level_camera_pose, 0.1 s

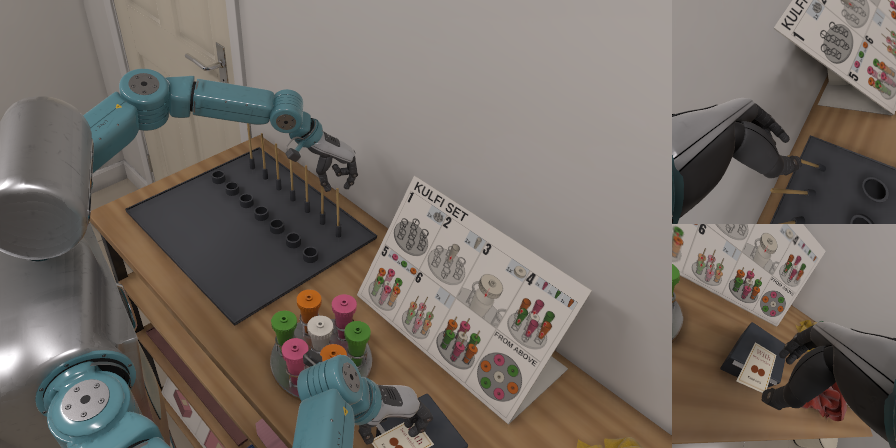R 91 932 545, 0 100 0, 95 0 32, 55, tips 15 12 124, 21 82 125, 4 82 126. L 9 908 1141, 0 100 -1, -98 0 -19, 16, tips 15 -25 124, 15 -68 125, 7 -44 74. Base. Camera 1083, 0 67 74, 100 -1 0
R523733386500600500595500532055t500500500i500500500m500500500 L502727535500600499402500481016t500500500i500500500m500500500 B500500500

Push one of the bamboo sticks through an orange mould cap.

R523733386500600500595500532056 L502728540500600500402500481016
